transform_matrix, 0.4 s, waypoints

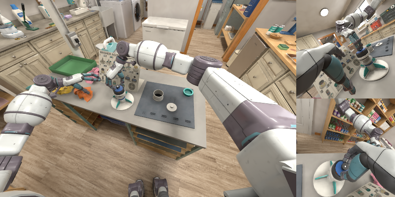R 686 157 191, 1 1 -100, -45 89 1, 40, tips 21 28 153, 34 88 155, 9 89 155. L 717 345 175, 22 -55 -80, -31 74 -59, 119, tips 21 14 152, 30 -130 154, 6 -130 154. Base. Head -6 52. Camera 148 -8 701, 61 -7 -79, -11 -99 0
right matrix: -0.892 -0.453 0.011 0.686 -0.452 0.892 0.012 0.157 -0.016 0.006 -1.000 0.191; gripper: 0.040; thumb: 0.021 0.028 0.153; index: 0.034 0.088 0.155; middle: 0.009 0.089 0.155
left matrix: -0.923 -0.312 0.225 0.717 -0.384 0.741 -0.551 0.345 0.005 -0.595 -0.804 0.175; gripper: 0.119; thumb: 0.021 0.014 0.152; index: 0.030 -0.130 0.154; middle: 0.006 -0.130 0.154
base: 0.000 0.000 0.000
head: -0.109 0.913

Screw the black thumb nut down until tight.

right matrix: -0.243 -0.970 0.005 0.685 -0.970 0.243 0.004 0.158 -0.005 -0.004 -1.000 0.190; thumb: 0.021 0.027 0.153
left matrix: -0.923 -0.312 0.225 0.717 -0.384 0.740 -0.552 0.345 0.006 -0.596 -0.803 0.175
